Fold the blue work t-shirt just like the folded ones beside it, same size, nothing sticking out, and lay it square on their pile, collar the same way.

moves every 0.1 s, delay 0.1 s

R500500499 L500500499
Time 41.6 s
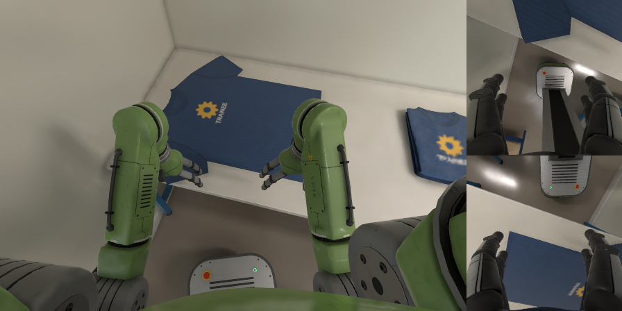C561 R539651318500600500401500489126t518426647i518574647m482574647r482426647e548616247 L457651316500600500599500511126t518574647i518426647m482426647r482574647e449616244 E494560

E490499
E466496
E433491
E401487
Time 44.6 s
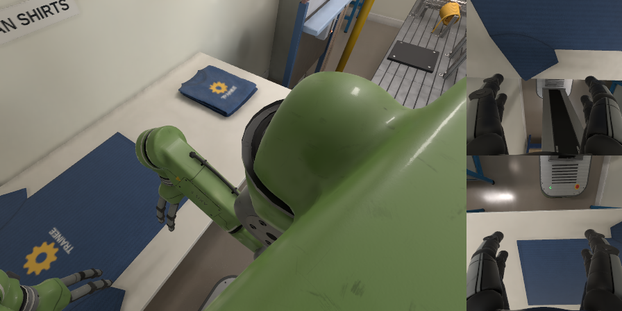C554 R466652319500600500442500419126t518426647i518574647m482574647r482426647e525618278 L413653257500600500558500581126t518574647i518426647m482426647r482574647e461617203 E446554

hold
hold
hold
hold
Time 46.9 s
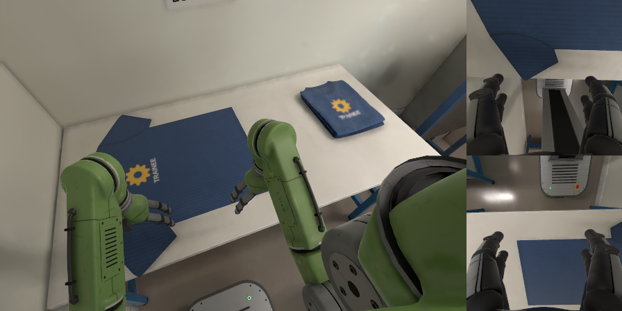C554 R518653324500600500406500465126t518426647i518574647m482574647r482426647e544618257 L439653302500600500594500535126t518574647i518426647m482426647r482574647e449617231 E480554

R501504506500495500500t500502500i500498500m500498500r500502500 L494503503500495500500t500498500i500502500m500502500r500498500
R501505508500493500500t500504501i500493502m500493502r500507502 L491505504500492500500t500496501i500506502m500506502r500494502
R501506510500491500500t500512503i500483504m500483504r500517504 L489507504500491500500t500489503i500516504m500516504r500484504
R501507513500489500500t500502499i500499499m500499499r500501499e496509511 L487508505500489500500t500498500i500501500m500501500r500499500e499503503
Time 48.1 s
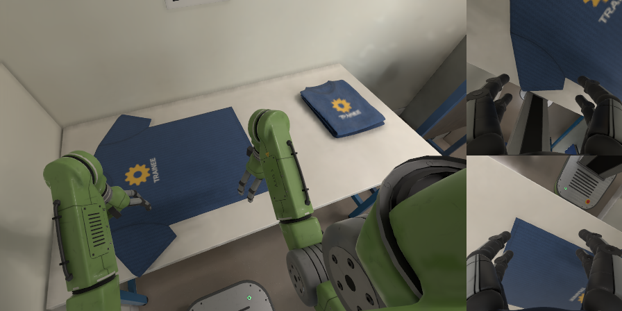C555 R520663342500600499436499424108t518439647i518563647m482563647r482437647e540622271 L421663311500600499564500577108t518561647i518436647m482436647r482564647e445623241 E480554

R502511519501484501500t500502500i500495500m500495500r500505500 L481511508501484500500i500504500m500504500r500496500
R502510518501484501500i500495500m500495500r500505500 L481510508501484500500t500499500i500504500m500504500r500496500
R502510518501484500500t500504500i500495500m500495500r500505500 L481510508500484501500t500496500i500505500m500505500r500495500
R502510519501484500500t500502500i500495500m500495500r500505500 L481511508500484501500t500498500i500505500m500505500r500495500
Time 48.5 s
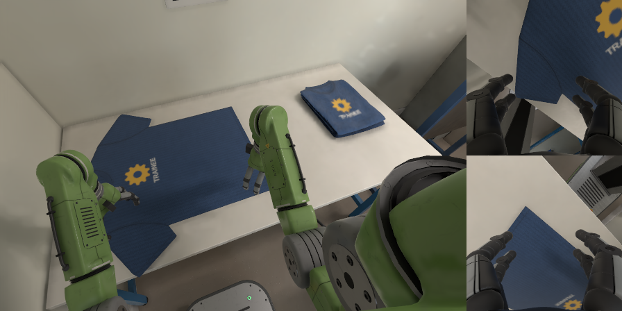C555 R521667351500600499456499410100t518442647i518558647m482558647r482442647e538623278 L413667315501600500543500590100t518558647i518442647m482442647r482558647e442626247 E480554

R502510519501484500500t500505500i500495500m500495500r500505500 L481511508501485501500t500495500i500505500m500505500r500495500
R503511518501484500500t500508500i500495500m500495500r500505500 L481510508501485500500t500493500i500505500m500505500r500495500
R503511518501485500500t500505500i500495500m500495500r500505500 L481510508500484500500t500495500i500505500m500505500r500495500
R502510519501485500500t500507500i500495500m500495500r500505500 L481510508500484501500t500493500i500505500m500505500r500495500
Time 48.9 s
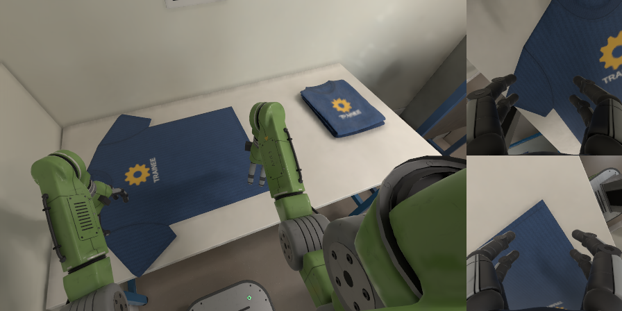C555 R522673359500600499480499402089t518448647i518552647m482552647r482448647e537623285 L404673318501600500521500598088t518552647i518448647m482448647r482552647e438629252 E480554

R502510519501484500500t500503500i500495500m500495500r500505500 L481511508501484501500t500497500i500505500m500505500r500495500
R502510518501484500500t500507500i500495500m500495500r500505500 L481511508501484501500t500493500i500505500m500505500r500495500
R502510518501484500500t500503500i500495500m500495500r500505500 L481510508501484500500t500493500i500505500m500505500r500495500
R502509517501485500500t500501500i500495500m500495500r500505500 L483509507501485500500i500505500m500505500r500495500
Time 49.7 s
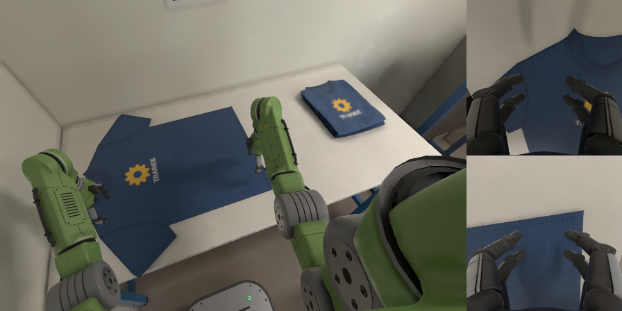C555 R524682375500600499524499403067t518458647i518541647m482541647r482459647e536623299 L388682326500600499476501597065t518541647i518459647m482459647r482541647e429631261 E480554

R501503506501494500500t500505499i500492499m500492499r500508499 L493503502501494500500t500499500i500501500m500501500r500499500
R501502504501496500500t500502500i500499500m500499500r500501500 L496502501500496500500i500497501m500496501r500503501
R500501502 L497500501500498501500t500506501
hold
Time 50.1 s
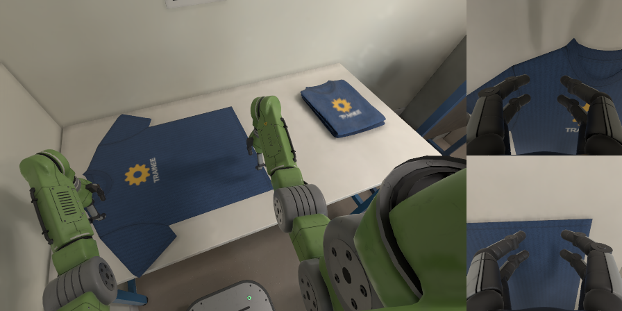C555 R524684378500600500534500406055t518463646i518535646m482535646r482465646e536622302 L385684327501600500466500594052t518535646i518467646m482466646r482534646e427631263 E480554

R501500499500500500500 Lm500499500
Li500499500r500501500
R500499499
hold
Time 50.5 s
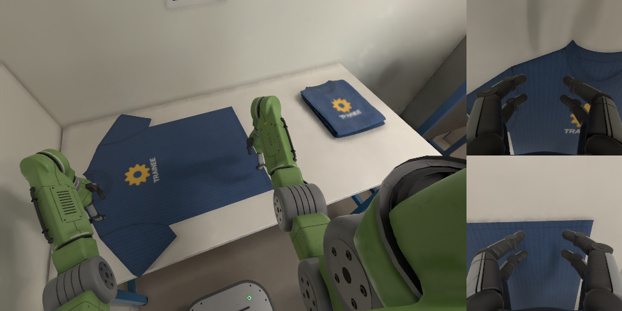C555 R524684379500600500534500406058t518463647i518537646m482537646r482463646e536622302 L384684327500600500466500594057t518537647i518464647m482463647r482536647e427631263 E480554

hold
R500499498
L501499498
hold
R501499499
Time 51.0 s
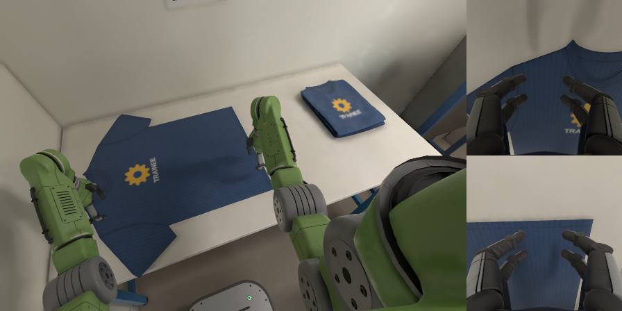C555 R524684378500600500534500406058t518463647i518537646m482537646r482463646e536622302 L385684327500600500466500594057t518537647i518463647m482463647r482537647e427631263 E480554

hold
hold
R500500499 L500501499
R500502499 L500502499
R500504498 L500504498
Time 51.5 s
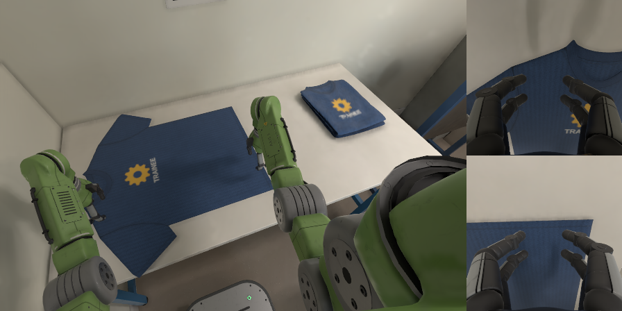C555 R524684378500600500534500406058t518463647i518537646m482537646r482463646e536622302 L385684327500600500466500594057t518537647i518463647m482463647r482537647e427631263 E480554

R500507497 L500507497
R500510497 L500509497
R499511497 L500510497
R499511498 L500511497
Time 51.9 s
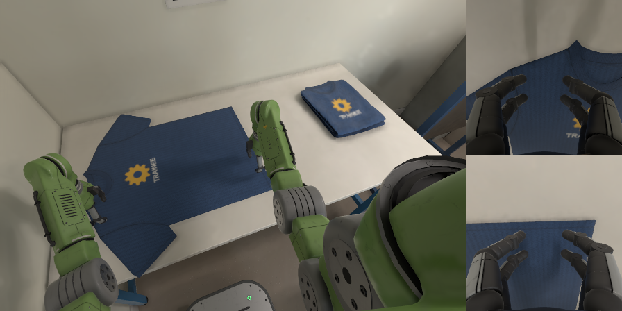C555 R524688378500600500534500406058t518463647i518537646m482537646r482463646e536624302 L384688327500600500466500594057t518537647i518463647m482463647r482537647e427632262 E480554

R500511497 L500512497
R500511497 L500512497
R500511497 L500511498
R499510498 L500509498
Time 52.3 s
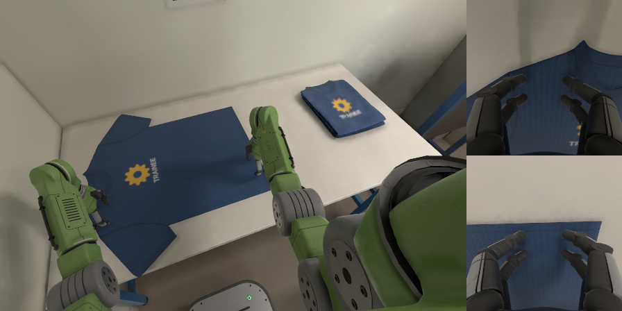C555 R523693377500600500534500406058t518463647i518537646m482537646r482463646e536626301 L384693326500600500466500594057t518537647i518463647m482463647r482537647e427634262 E480554

R499508498 L500507498
R500505498 L499505498
R501502499 L500503498
R501501499
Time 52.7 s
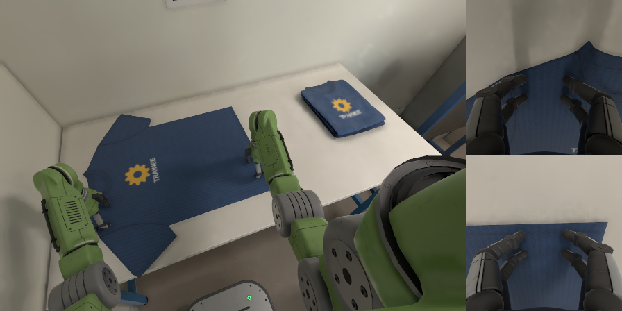C555 R523697377500600500534500406058t518463647i518537646m482537646r482463646e536627300 L384697325500600500466500594057t518537647i518463647m482463647r482537647e428635261 E480554

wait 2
R500500499 L500500499
R500501499 L500501499
R500502499 L500502499
R500502499 L500502499
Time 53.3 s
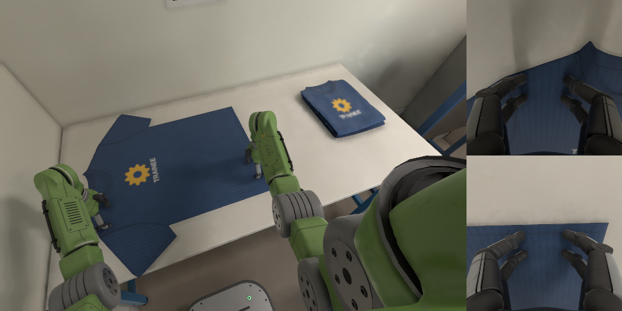C555 R523697377500600500534500406058t518463647i518537646m482537646r482463646e536627301 L384697325500600500466500594057t518537647i518463647m482463647r482537647e428635261 E480554

R500502499 L501502499
R500502499 L501502499
R500502499
hold
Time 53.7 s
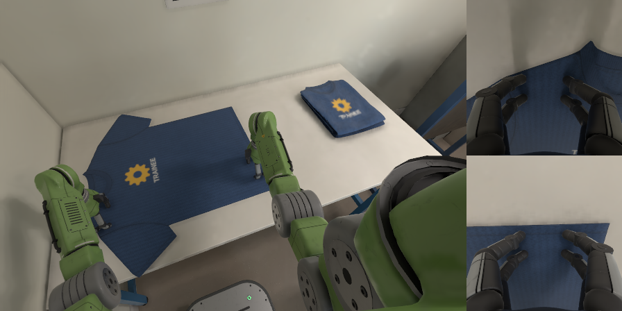C555 R523698377500600500534500406058t518463647i518537646m482537646r482463646e535628301 L384698325500600500466500594057t518537647i518463647m482463646r482537647e427635261 E480554

hold
Rt500503500i500495500m500495500r500505500 L500502499t500497500i500504500m500504500r500496500
Rt500511498i500484497m500484497r500516497 Lt500490498i500514498m500514498r500486498
Rt500519496i500473494m500473494r500527494 Lt500484497i500523495m500523495r500477495
Rt500517496 L501502499t500486497
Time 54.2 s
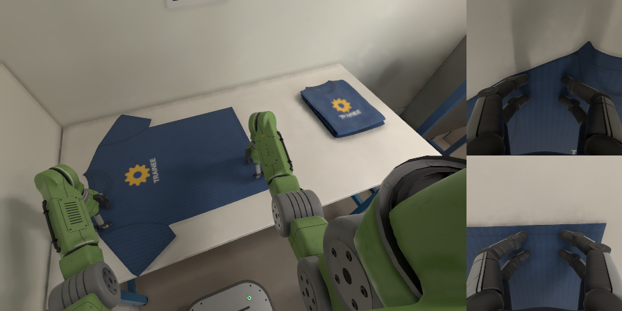C555 R523698377500600500534500406043t518470646i518528645m482528645r482472645e535628301 L384698326500600500466500594043t518531646i518471646m482470646r482530646e427635262 E480554

Rt500510499i500488498m500488498r500512498 Lt500492499i500510498m500510498r500489498
Ri500498501m500498501r500502501 Li500502501m500502501r500498501
Rt500500502i500503503m500502503r500498503 Lt500499501i500498502m500498502r500502502
Rt500499502i500504503m500503503r500497503 Lt500500501i500497502m500497502r500503502
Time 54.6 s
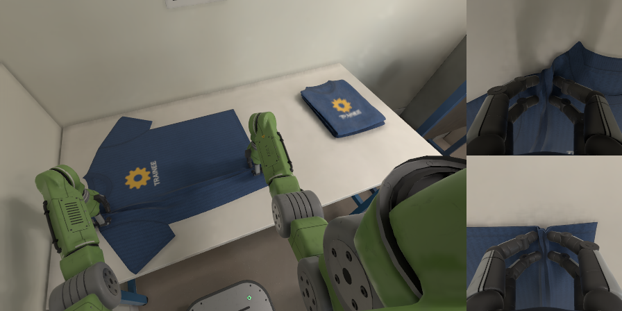C555 R523698377500600500534500406014t518483644i518513642m482513643r482487643e536628301 L384698325500600500466500594020t518520644i518484643m482484643r482516643e428635261 E480554

Rt500498502i500504502m500504502r500496502 Lt500501502i500496502m500496502r500504502
Rt500493502i500509502m500509502r500491502 Lt500506501i500492502m500492502r500508502
Rt500487502i500515502m500515502r500485502 Lt500510501i500487502m500487502r500513502
Rt500486501i500516502m500516502r500484502 Lt500511501i500487501m500487502r500514502
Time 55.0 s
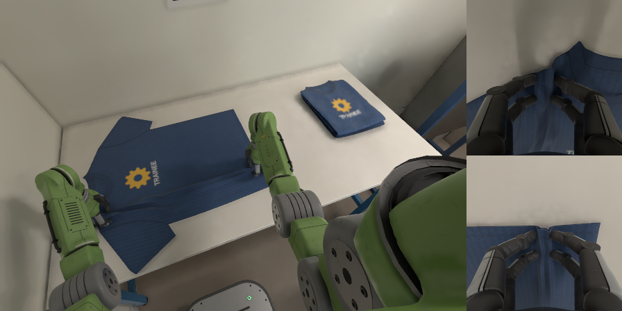C555 R523698377500600500534500406029t518477646i518521646m482521646r482479646e536628301 L384698325500600500466500594032t518525646i518477646m482477645r482523645e427635261 E480554

Rt500488500i500514501m500514501r500486501 Lt500509501i500488501m500488501r500513501
Rt500492500i500510500m500511500r500489500 Lt500507501i500491500m500490501r500510501
Rt500495500i500508500m500508500r500491500 Lm500492501r500508501
Rm500506500 Li500496500
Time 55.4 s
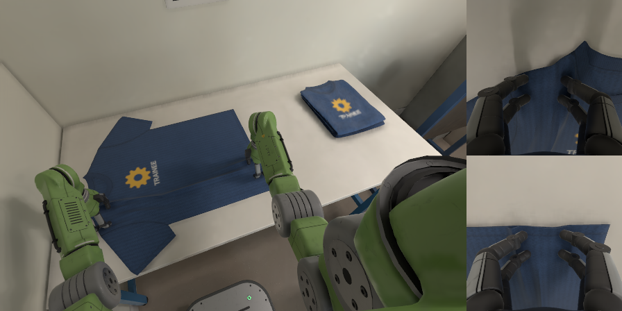C555 R523698377500600500534500406052t518465646i518533646m482533646r482467646e535628301 L384698326500600500466500594052t518534647i518466646m482468646r482532646e427635262 E480554

Rt500499500i500501500m500501500r500499500 Lt500497500i500505500m500504500r500496500
Rt500511499i500484498m500485498r500516498 Lt500485497i500521496m500519496r500480496
Rt500521495i500470492m500470492r500531492 Lt500475493i500534489m500533489r500467489
Rt500528491i500462486m500462486r500538486 Lt500475492i500534488m500533488r500467487
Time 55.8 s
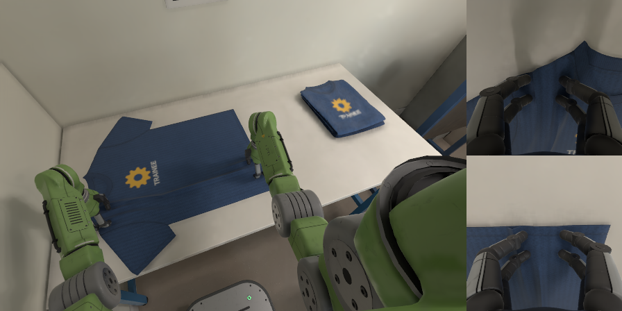C555 R523698377500600500534500406042t518470646i518528645m482528645r482472645e535628301 L384698325500600500466500594033t518526645i518476645m482477644r482522645e427635261 E480554

Rt500520493i500474490m500473490r500527490 Lt500486496i500517495m500517495r500483494
Rt500507500i500493500m500491499r500509499 Lt500497501i500502502m500504501r500495501
Rt500503501i500498502m500494500r500506500 Lt500499501i500499502m500502501r500497501
Rt500496503i500507504m500504503r500496503 Lt500505502i500491504m500493503r500506503
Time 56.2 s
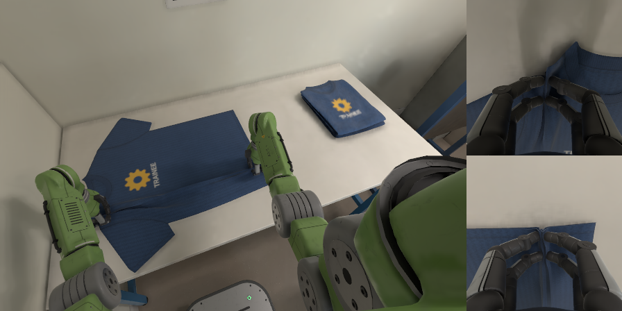C555 R523698376500600500534500406005t518487642i518507641m482510642r482490642e536628301 L384698325500600500466500594004t518513643i518492641m482492642r482509642e428635261 E480554

Rt500488503i500517505m500515504r500485504 Lt500513503i500483505m500484504r500516504
Rt500485503i500520505m500518504r500482504 Lt500515503i500481504m500481504r500519504
Rt500486502i500516503m500518503r500482503 Lt500513502m500482503r500518503
Rt500490501i500511501m500514501r500486501 Lt500510502i500491501m500486502r500514502
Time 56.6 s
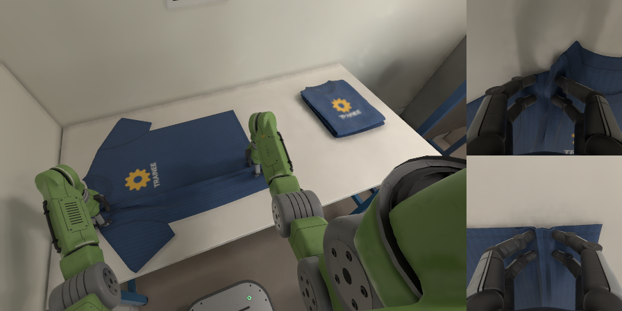C555 R523698377500600500534500406032t518475646i518523646m482523646r482477646e536628301 L384698325500600500466500594033t518525646i518476646m482477645r482522645e427635261 E480554

Rt500494501i500508501m500510501r500490501 Li500494501m500489501r500511501
Ri500506501r500493501 Li500498501r500509501
Rt500503500i500499500m500498500r500502500 Lt500500499i500501500m500499500r500501500
Rt500505500i500497500m500496500r500504500 Lt500489497i500516496m500516497r500484497
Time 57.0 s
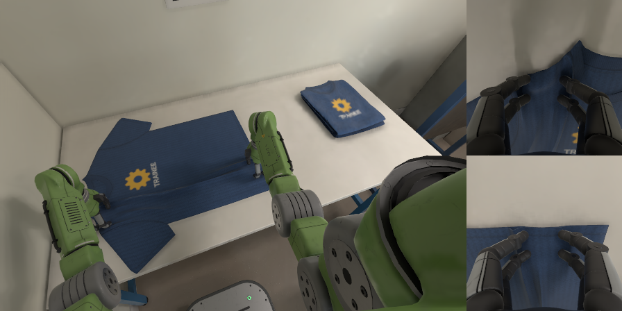C555 R523697377500600500534500406046t518468647i518530646m482531647r482469647e535628301 L384698326500600500466500594045t518531647i518470647m482469646r482531646e427635262 E480554

Rt500501500i500499500m500499500r500501500 Lt500478493i500529489m500530490r500469490
Rt500510497i500484496m500485496r500515496 Lt500473490i500536484m500537485r500463484
Rt500520493i500471490m500471490r500529490 Lt500482494i500523490m500525490r500475490
Rt500525491i500466486m500466486r500534486 Lt500494500i500506500m500508499r500492499
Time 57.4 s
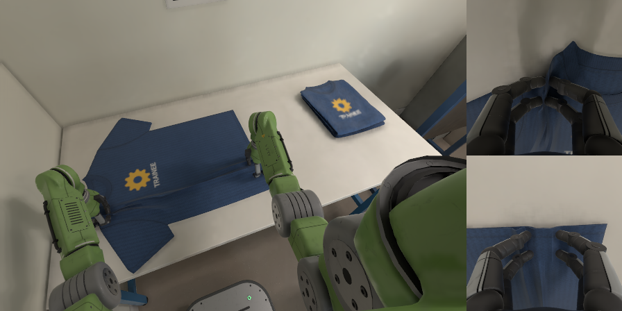C555 R523698377500600500534500406030t518476645i518522645m482523645r482477645e536628301 L384698325500600500466500594002t518512641i518494639m482492640r482508640e428635261 E480554

Rt500515496i500481493m500480493r500520493 Lt500498501i500501502m500503501r500496501
Rt500505500i500495500m500493499r500507499 Lt500500502i500499503m500501502r500499502
Rt500502501i500499502m500497501r500503501 Li500498503m500499502r500501502
Rt500500501i500500502m500498501r500502501 Lt500501501i500497502m500498501r500502501
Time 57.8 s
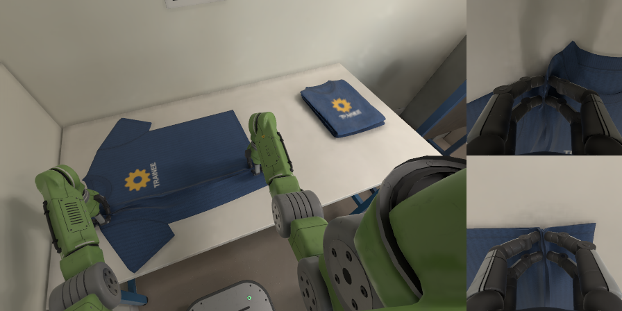C555 R523698377500600500534500406005t518487643i518508642m482511643r482490643e536628301 L384698325500600500466500594005t518513644i518492643m482491643r482509643e427635261 E480554

Rt500496502i500506503m500504502r500496502 Lt500505501i500492502m500493502r500507502
Rt500491502i500513503m500511503r500489503 Lt500510502i500487503m500488503r500512503
Rt500489502i500515503m500513503r500487503 Lt500511502i500486503m500487503r500513503
Rt500490502i500514502m500512502r500487502 Lt500510502m500488502r500512502
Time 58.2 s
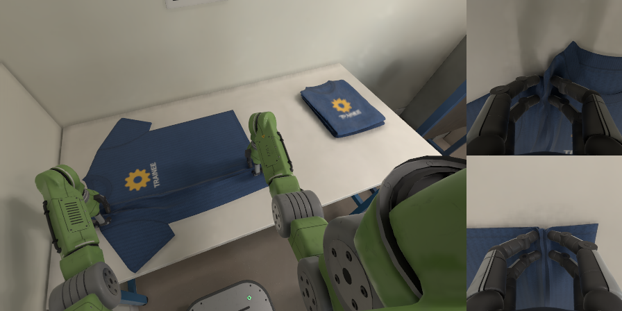C555 R523698377500600500534500406022t518480645i518518645m482519646r482482645e536628301 L384698325500600500466500594024t518521646i518481646m482482646r482518646e427635261 E480554

Rt500493502i500511502m500509502r500490502 Lt500507502i500494501m500490502r500510502
Rt500495501i500508501m500507501r500492501 Li500496500m500492501r500508501
Rm500505501 Li500497500m500494501r500507501
Rt500501500i500499500m500499500r500501500 Lt500497499i500504499m500503500r500497500
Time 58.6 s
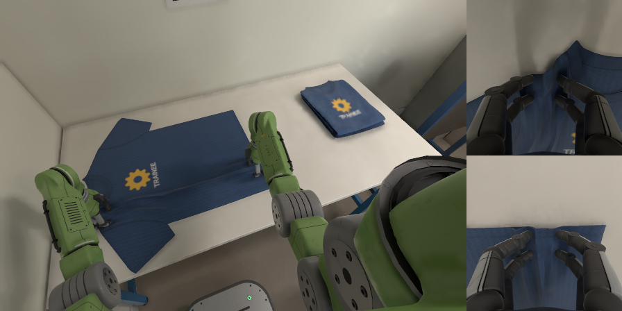C555 R523697377500600500534500406038t518473647i518527646m482526647r482473647e535628301 L384698326500600500466500594035t518526647i518475647m482475646r482525646e427635262 E480554

Rt500512497i500484496m500484496r500516496 Lt500488497i500516496m500516496r500484496
Rt500522493i500471490m500470489r500530489 Lt500480493i500528490m500527490r500472490
Rt500526488i500464483m500464482r500536482 Lt500478492i500530487m500530487r500470487
Rt500516493i500478490m500478490r500522490 Lt500489496i500515494m500515494r500485494
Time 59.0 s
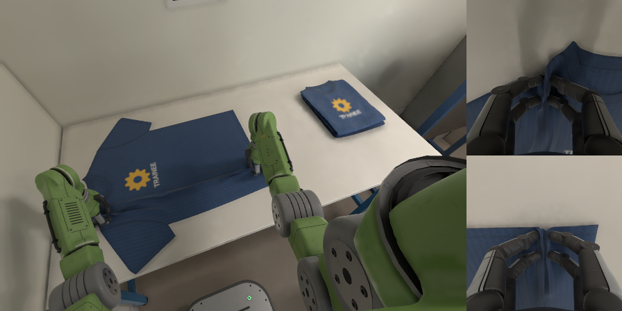C555 R523698377500600500534500406005t518488643i518509641m482510642r482490642e536628301 L384698325500600500466500594003t518512643i518493641m482491641r482509642e427635261 E480554

Rt500510497i500488496m500485494r500515495 Lt500494499i500507498m500508498r500491498
Rt500505500i500493499m500491498r500509498 Lt500498500i500503500m500503500r500496500
Rt500497502i500504503m500502502r500498502 Lt500504502i500494503m500495503r500505503
Rt500492503i500511504m500510503r500490503 Lt500508502i500487504m500489504r500511503
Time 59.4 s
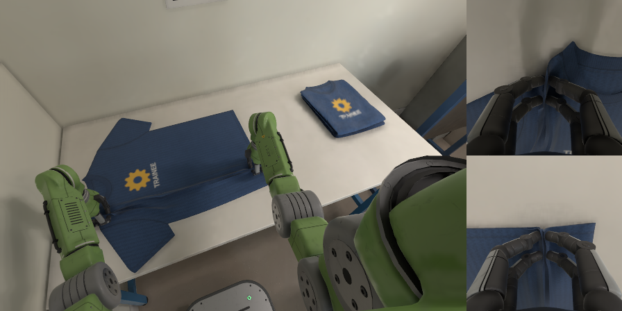C555 R523698377500600500534500406005t518488644i518509643m482510643r482490643e536628301 L384698325500600500466500594003t518512644i518493643m482491643r482509643e428635261 E480554

Rt500491503i500512504m500511503r500489503 Lt500509503i500486504m500488504r500512504
Rt500492502i500511503m500510503r500490503 Lt500508503m500489503r500511503
Rt500496502i500506502m500505502r500495502 Lt500504502i500498501m500493502r500506502
Rt500499501i500501501m500501501r500499501 Lt500499500i500504499m500502500r500498500
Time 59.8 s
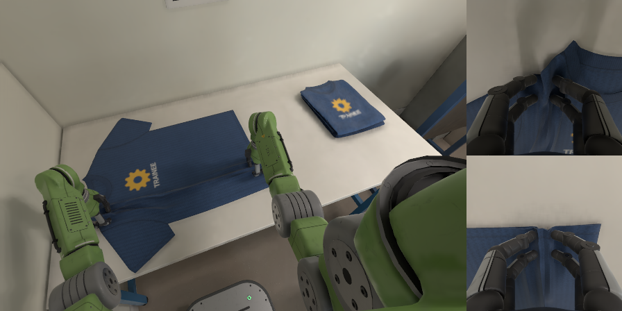C555 R523698377500600500534500406024t518480646i518519646m482520646r482480646e535628301 L384698326500600500466500594024t518520647i518480647m482481646r482519646e427635262 E480554

Rt500507498i500491497m500491497r500509497 Lt500493498i500511497m500510497r500490497
Rt500513495i500482493m500483493r500517493 Lt500489496i500515495m500516495r500484495
Rt500513495i500482493m500482493r500518493
Rt500506499i500492498m500492498r500508498 Lt500497499i500504499m500505499r500495499
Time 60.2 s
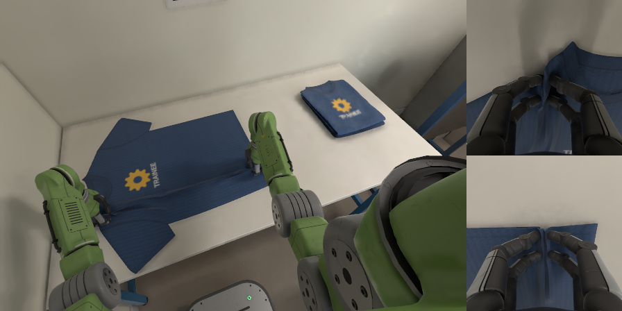C555 R523698377500600500534500406006t518488644i518510643m482511643r482489643e536628301 L384698325500600500466500594005t518512644i518491643m482490643r482509644e427635261 E480554

Rt500504499i500494499 Lt500500501i500500501m500502500r500498500
Rt500505499i500493498m500493498r500507498 Lt500501501i500498502m500500501r500500501
Rt500507498i500491497m500490497r500509497 Lt500502502i500494503m500495503r500505502
Rt500510496i500487494m500486494r500514494 Lt500499500i500502500m500502500r500497500
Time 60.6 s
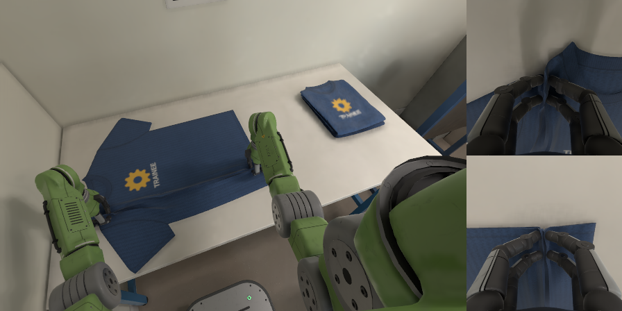C555 R523698377500600500534500406005t518488645i518509644m482511644r482490644e536628301 L384698325500600500466500594006t518512645i518490645m482490645r482510645e427635261 E480554

Rt500513494i500483492m500482492r500518492 Lt500493497i500512495m500511495r500488495
Rt500520490i500474485m500474485r500526485 Lt500485493i500523488m500522489r500477489
Rt500521489i500472484m500472484r500528484 Lt500481490i500527484m500528484r500472483
Rt500522489i500471483m500471483r500529483 Lt500480490i500528483m500529483r500471482
Rt500522488m500470482 Lt500480489i500529482m500529482r500470481
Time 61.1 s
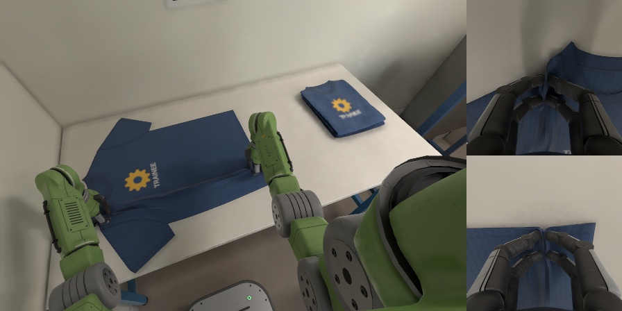C555 R523698377500600500534500406003t518489645i518508644m482509644r482491644e536628301 L384698325500600500466500594001t518510644i518493644m482492644r482508644e427635261 E480554

Ri500471482r500529482 Lt500479489
Lm500529482
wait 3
Lr500469481
hold
hold
R501499499 L500499499
R501498499 L500497499
R500494499 L500494499
R500490499 L501490499
R501487499501500500500 L501486498501500500500
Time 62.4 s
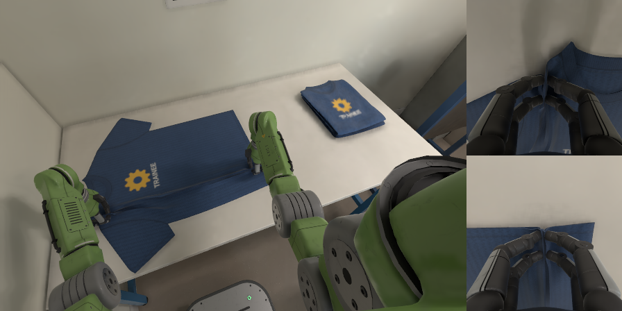C555 R523697376500600500534500406002t518489645i518508644m482509644r482491644e536627300 L384697325500600500466500594001t518510645i518493644m482492644r482508644e428635261 E480554

R501484498 L501484498
R501480498501499501500 L500481498501500500500
R501477498502500501500 L500477499502500501500
R501475498502500501500 L501475498502500501500
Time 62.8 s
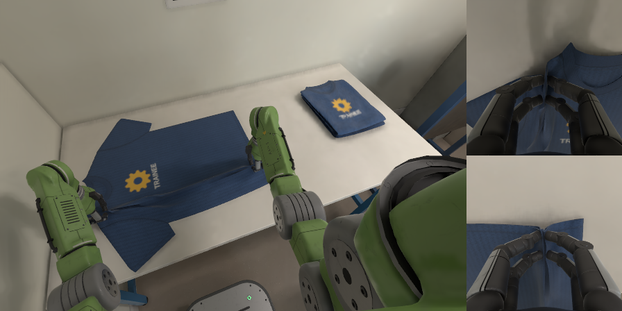C555 R523689376499600502535502406002t518489645i518508644m482509644r482491644e536625298 L384689325499600502466498594001t518510645i518493644m482492644r482508644e428634260 E480554

R501473498502500501500r500530482 L501473498502500501500
R501472498503500501500 L501472498503500501500
R501473497504500501500 L501472497504500501500
R501472497505500502500 L501473497504500501500
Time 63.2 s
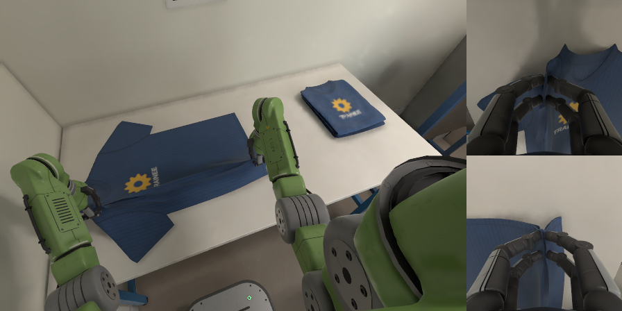C555 R523679376498600506534506406002t518489645i518508644m482509644r482491644e537624296 L384679325497600506466494594001t518510645i518493644m482492644r482508644e429632259 E480554

R501472497505500502500 L501473497505500502500
R501473497505500502500 L502472497506500502500
R502473497506500502500 L501473497506500502500
R502475498507500503500 L501475497506500502500
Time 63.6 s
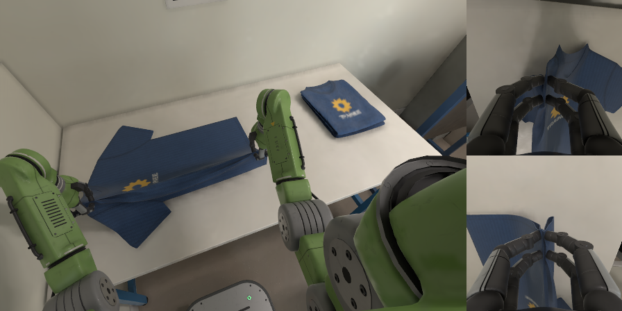C555 R523667375495599514534515407002t518489645i518507643m482509644r482491644e538622292 L385667324495599514466485593001t518510645i518493644m482493644r482508644e430631256 E480554

R501477497506500503500 L501477497506500502500m500529482
R501480497505500502500 L501479497506500502500
R501483498505500502500i500472483 L501482497506500502500
R501486498504500502500t500523488 L501486498504500502500
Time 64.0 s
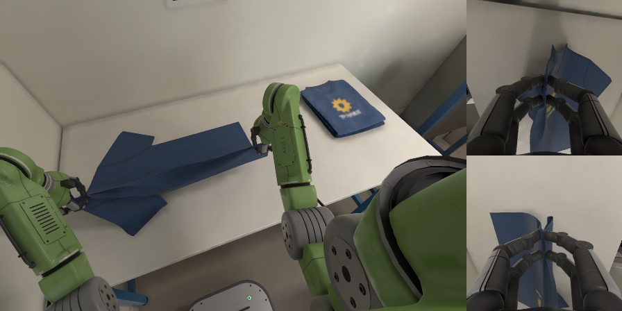C555 R524656375491597523534525409002t518489645i518507643m482509644r482491645e539621288 L385656323491597523466475591001t518510645i518493644m482493644r482508645e431630253 E480554

R501489498504500501500 L501490498503500501500
R501493498i500472483 L500493499502500501500
R500496499501500501500 L500495499502500500500
R500497499t500523487 L500497499501500500500
